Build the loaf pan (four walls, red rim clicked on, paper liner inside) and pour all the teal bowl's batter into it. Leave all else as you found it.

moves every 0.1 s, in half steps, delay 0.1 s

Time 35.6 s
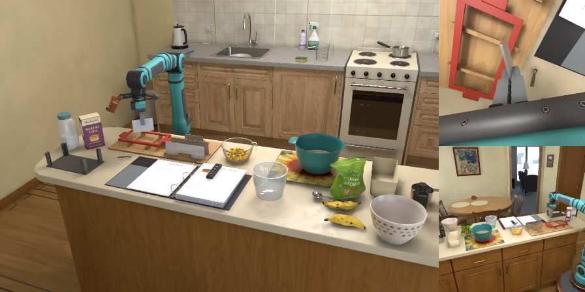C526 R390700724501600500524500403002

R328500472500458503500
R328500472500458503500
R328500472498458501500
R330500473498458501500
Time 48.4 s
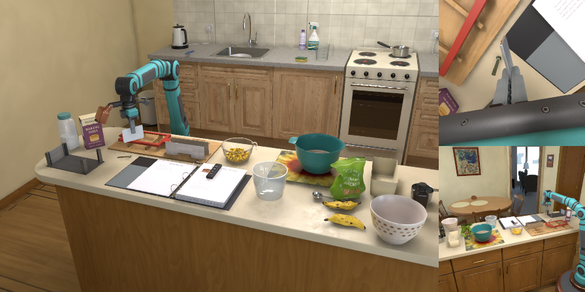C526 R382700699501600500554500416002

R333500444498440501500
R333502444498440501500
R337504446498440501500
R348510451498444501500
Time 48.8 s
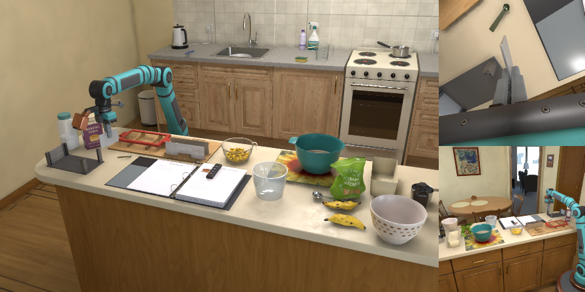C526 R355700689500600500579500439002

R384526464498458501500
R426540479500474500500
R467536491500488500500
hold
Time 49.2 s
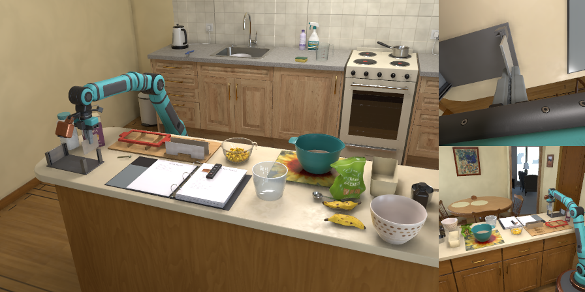C526 R337705683500600500591500458002

hold
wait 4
R503498500
hold
hold
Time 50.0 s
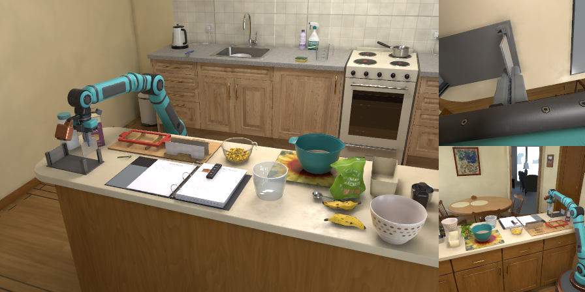C526 R336707683500600500591500459002

hold
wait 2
R500502503
R500506503
R500510503
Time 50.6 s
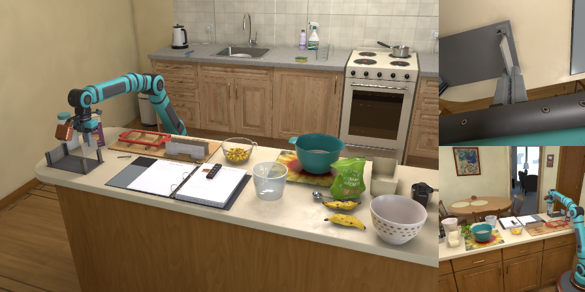C526 R336707683500600500591500459002

R500512503
R501512502
R501512502
hold
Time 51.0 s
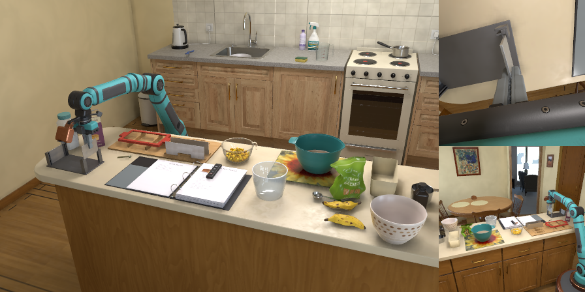C526 R336710683500600500591500459002

hold
hold
R500500503
R500514503
R500534503
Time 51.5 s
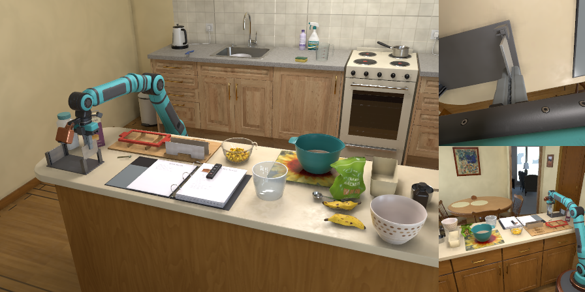C526 R336710683500600500591500459002

R501554502
R501564502
R501560502
R501548502
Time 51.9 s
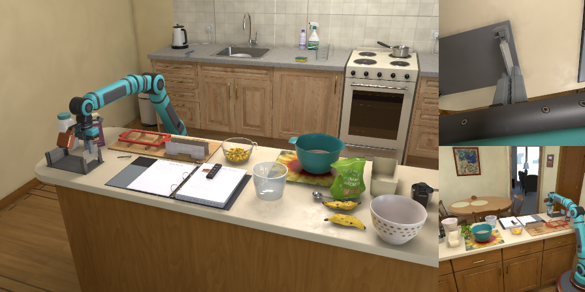C526 R336718683500600500591500459002

R501534502
R501522502500500500532
hold
R500504503
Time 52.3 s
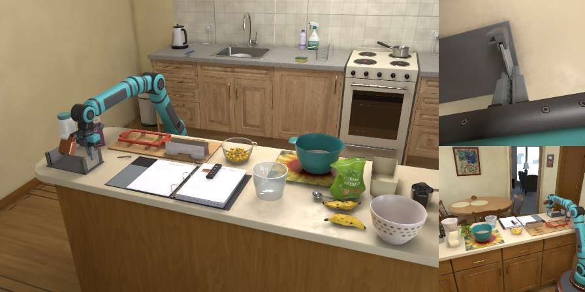C526 R336725683500600500591500459015

hold
hold
hold
R501470502
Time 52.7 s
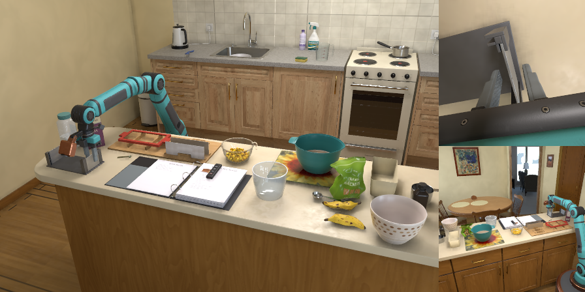C526 R336726683500600500591500459034

R507444503498498501500
R534418510498488501500
R570414519500474500500
R613432528500458500500
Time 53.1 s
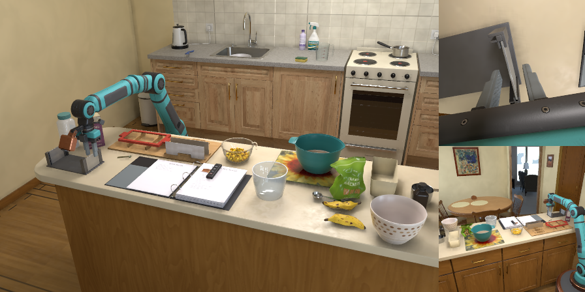C526 R337720683500600500592500461034

R642458535500446500500
R660478539500440500500
R666486542500436500500
R666488542500436500500
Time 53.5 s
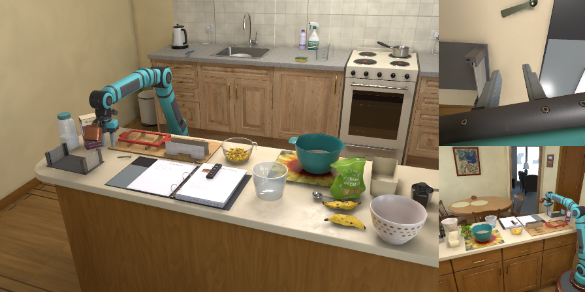C526 R361711689499600500600500491034

R668490541500436500500
R666490542502436499500
R668490541500436497500
R666488542500436497500
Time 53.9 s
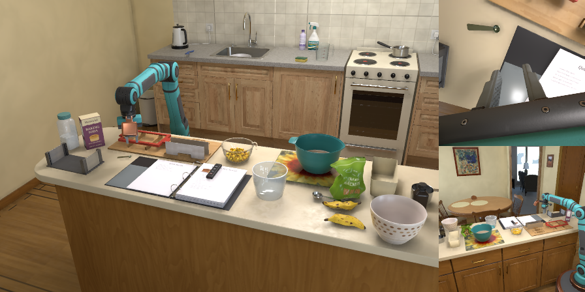C526 R388709695499600500596501527034

R668488541500436497500
R666488542499436498500
R666490542499436498500
R666490542499438498500
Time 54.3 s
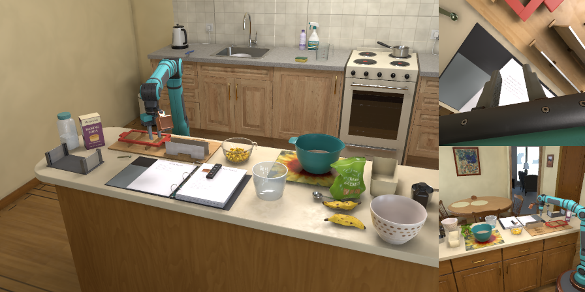C526 R415708701499600500581501559034

R666488542502438499500
R665488540502438499500
R656492537502440499500
R625502532500452497500
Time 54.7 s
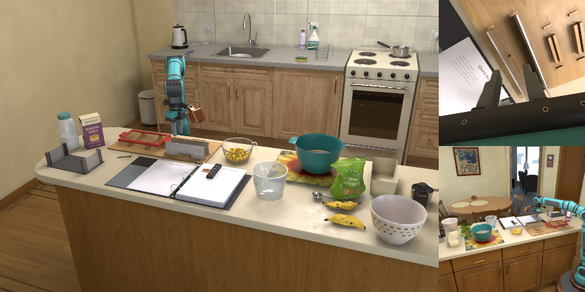C526 R442707708499600500555501584034

R587514522500466497500
R545516512
R521510505
hold
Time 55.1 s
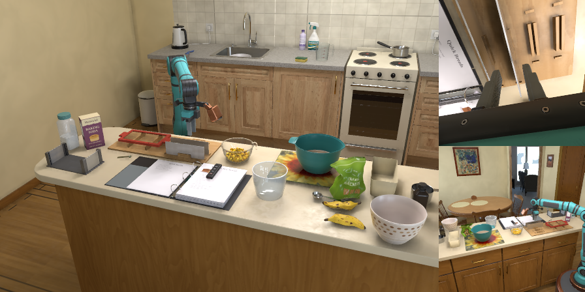C526 R456708711499600500538500592034

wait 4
R498498504
R496498505
hold
R498496504
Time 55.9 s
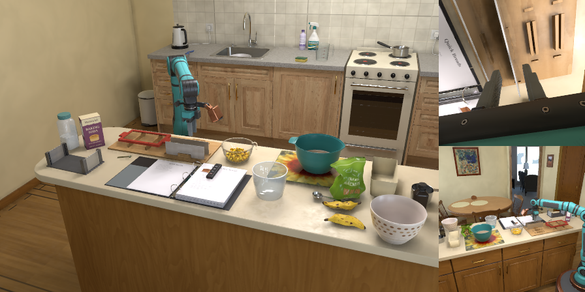C526 R456709711500600500538500593034

hold
hold
R498516501
R497536500
R497560500
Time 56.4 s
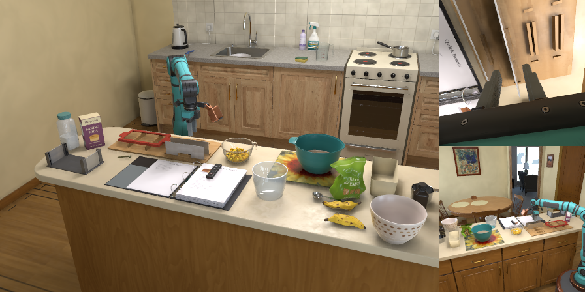C526 R456709711500600500538500593034

R497570500
R498570501
R498558501
R498536501
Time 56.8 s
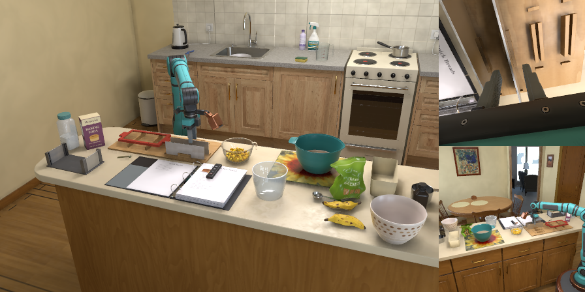C526 R456720711500600500538500593034

hold
hold
R500498503500500500466
hold
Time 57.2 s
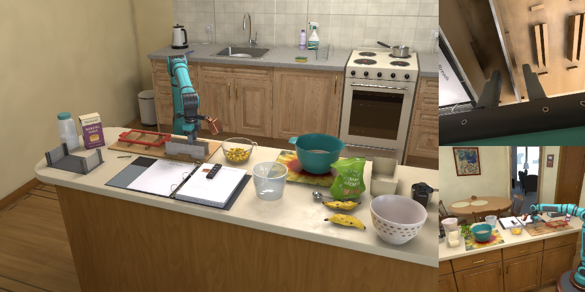C526 R456725711500600500538500593034

hold
R500496503
hold
hold
R500470503
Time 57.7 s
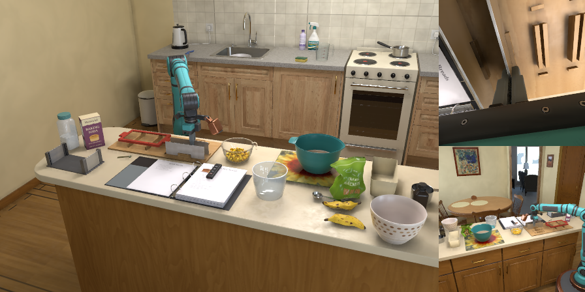C526 R456725711500600500538500593002

R500442503
R498396504
R491370504
R455374502
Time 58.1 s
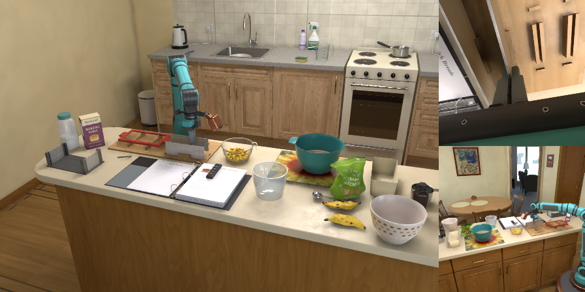C526 R456718711500600500538500593002

R412400501
R368442497
R346472496
R336490496498502501500
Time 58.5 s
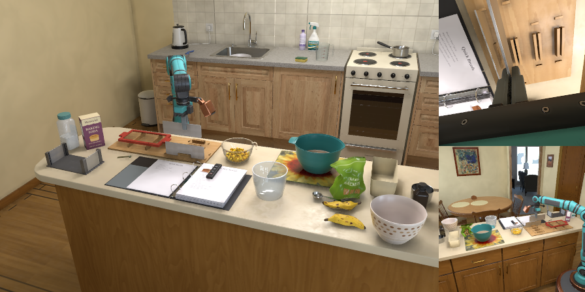C526 R448702710500600500538500593002

R331498497
R330500498
R330500498
R330500498
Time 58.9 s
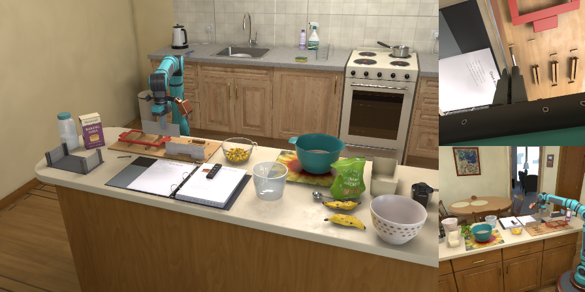C526 R419700709501600500539500592002

R330500498501502502500
R330500498
R328500496
R328500496
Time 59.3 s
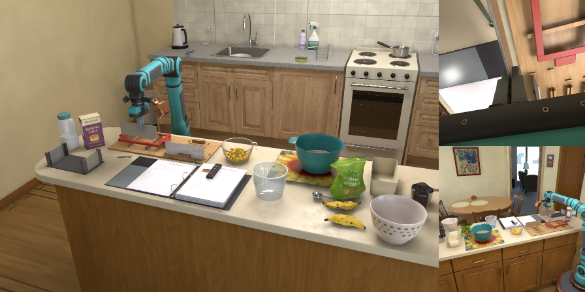C526 R391700708501600500539500592002

R328500496
R330500498500502503500
R331500497
R331500497
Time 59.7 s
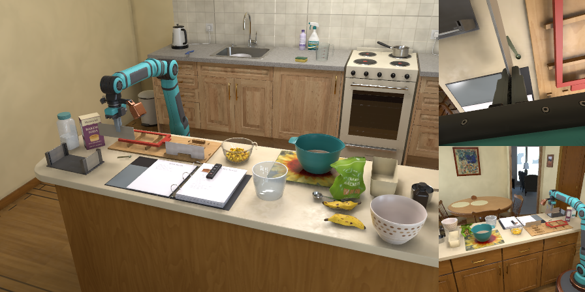C526 R364700707501600500540500592002

R330500495
R333506496
R346512496
R384528499501502502500
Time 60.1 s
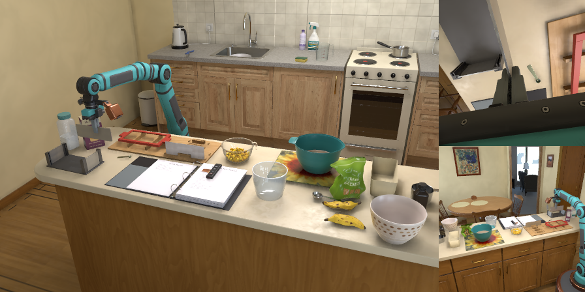C526 R337700706501600500540500592002

R427540500
R468534500
R490520500
R500504500
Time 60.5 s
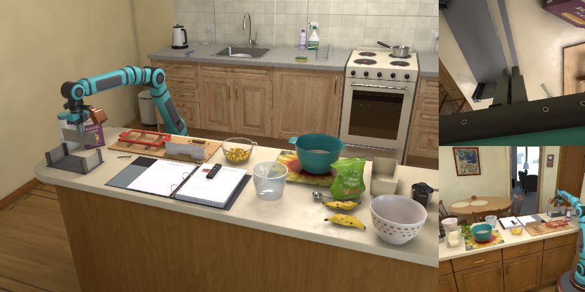C526 R321706706501600500541500591002

hold
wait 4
R503498500
R504498499
hold
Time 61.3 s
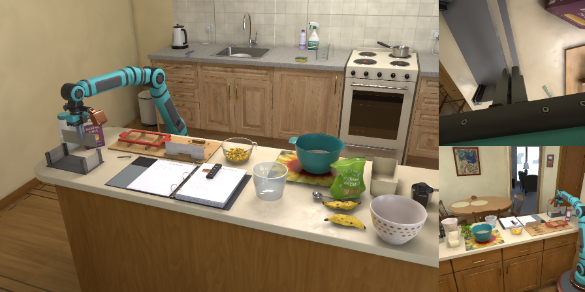C526 R321707706500600500541500591002

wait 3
R501498502
R501502502
R501506502
R501510502
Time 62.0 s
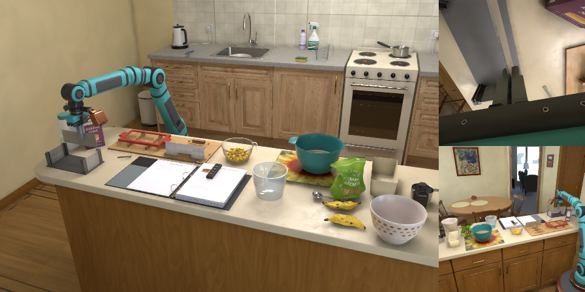C526 R321707705500600500541500591002

R501512502
R501512502
R501510502
hold
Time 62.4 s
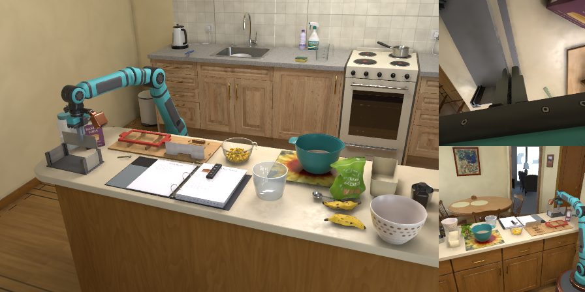C526 R321709705500600500541500591002

hold
hold
R501500502
R501516502
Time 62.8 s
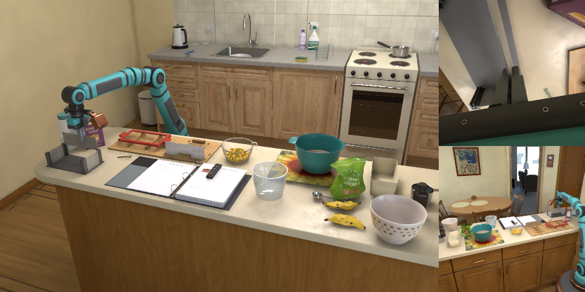C526 R321710705500600500541500591002

R501534502
R503554500
R503562500
R504558502
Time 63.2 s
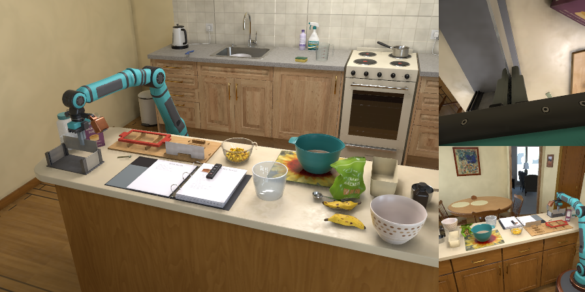C526 R321716705500600500541500591002

R501548502
R501534502
R501524502498500501532
R501512502
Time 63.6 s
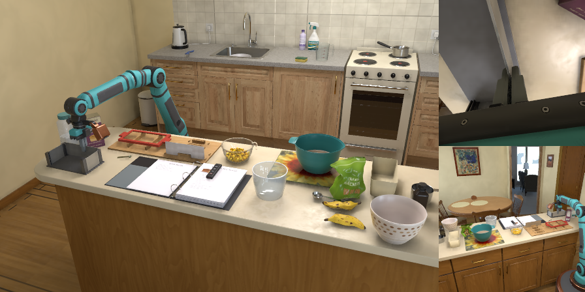C526 R321724705500600500541500591002

hold
hold
hold
hold
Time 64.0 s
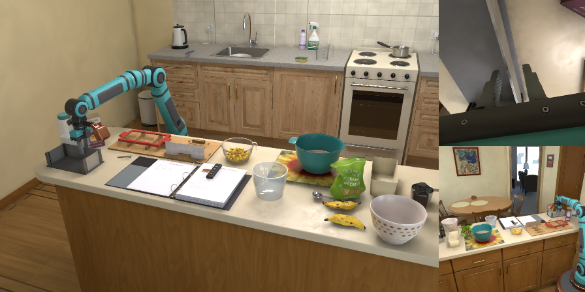C526 R321726705500600500541501591034

R501474502
R506448501
R530420501
R562412498
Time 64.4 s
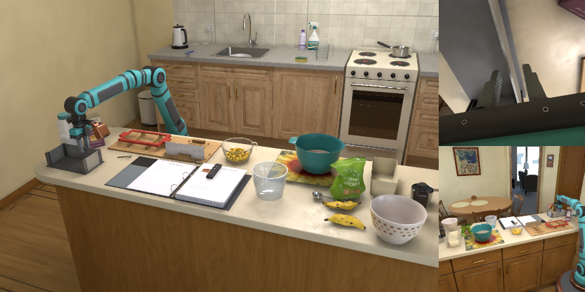C526 R321722705500600500541500591034

R605430497500498500500
R636456495
R656480493
R663488492
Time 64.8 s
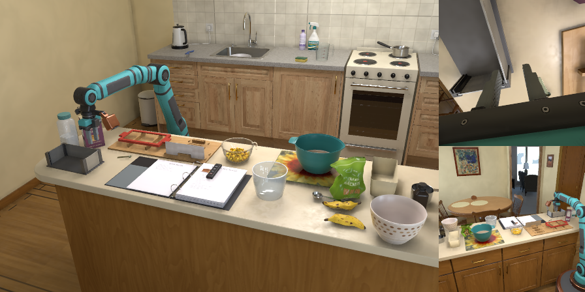C526 R338712704500600500540501592034

R665490491
R665490491
R666488493500498497500
R665490494
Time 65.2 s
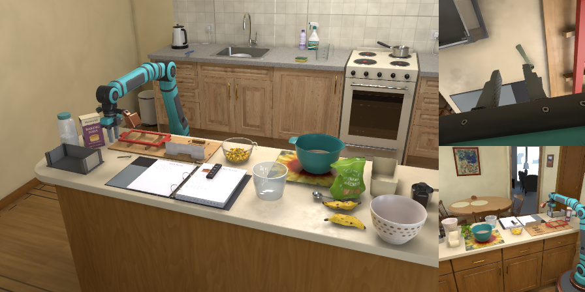C526 R364710703499600500540501592034

R665488494
R663490492
R663490492500498500500
R663490492
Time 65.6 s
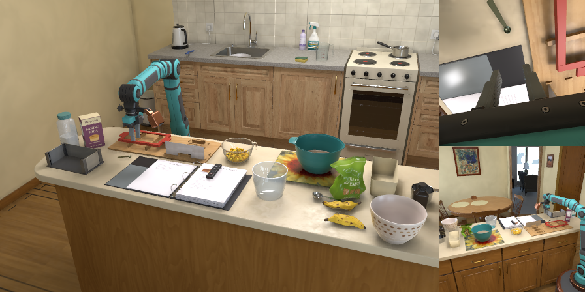C526 R391709701500600500539500592034

R665488494
R665490494
R663490492499498498500
R663490492
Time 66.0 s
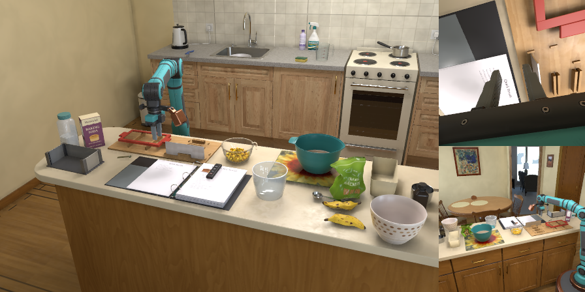C526 R418707700499600500539500592034

R661490492
R652492493
R620504496
R582514498
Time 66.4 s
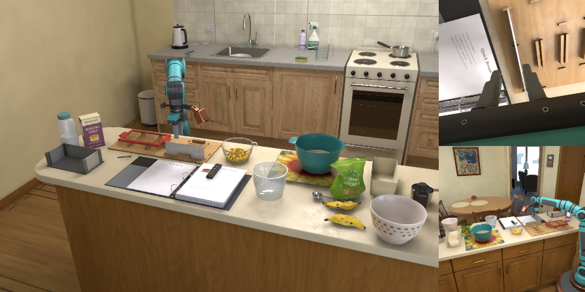C526 R443706699499600500538500593034

R542516500
hold
hold
hold
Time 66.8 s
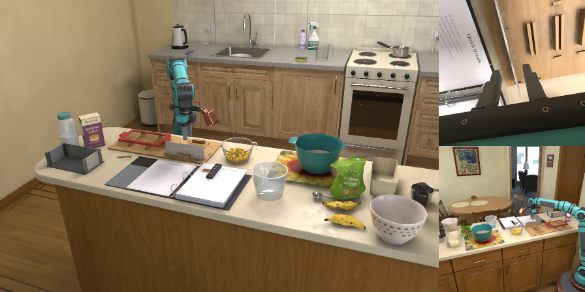C526 R451709698499600500538500592034

hold
hold
hold
R497496502
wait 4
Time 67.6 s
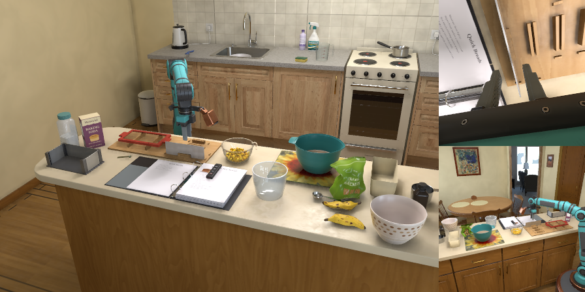C526 R451709698500600500538500592034

R500516503
R498536501
R498560501
R498570501
R498570501
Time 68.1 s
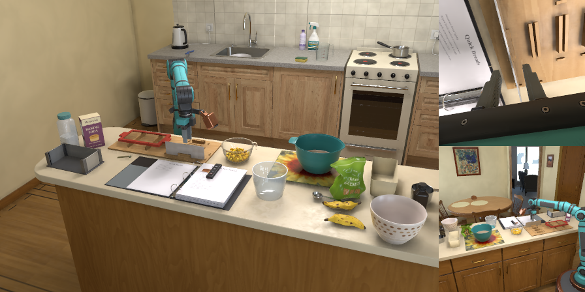C526 R451714698500600500538500592034

R500558503
R500536503
hold
R500502503
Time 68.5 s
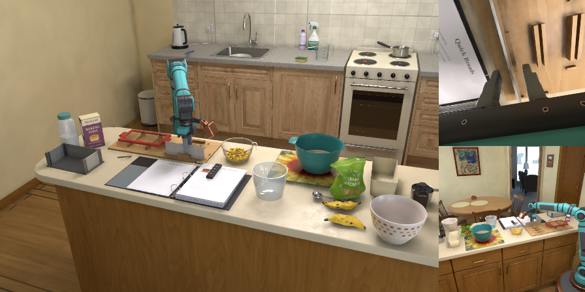C526 R451724698500600500538500592034

R500498503500500500466
hold
hold
hold
